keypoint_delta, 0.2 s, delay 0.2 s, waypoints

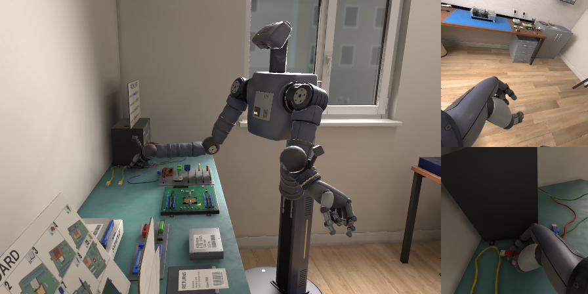R -482 562 1760, -73 67 12, 16 -1 99, 1, tips 15 34 124, 16 56 126, 6 44 64, -10 41 57, -21 41 52. L 305 407 767, -2 70 -72, -97 -19 -16, 17, tips 15 -24 124, 15 -69 125, 6 -43 74, -9 -40 65, -22 -39 59. Base. Camera 577, 0 25 97, 100 -1 0

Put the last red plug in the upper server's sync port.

R502480500500499503499500494t504534484i507465481m500501499r500500500l500500499 L498500500499499499508500502t500500500i500500500m500500499r500500499l500500500 B500500500
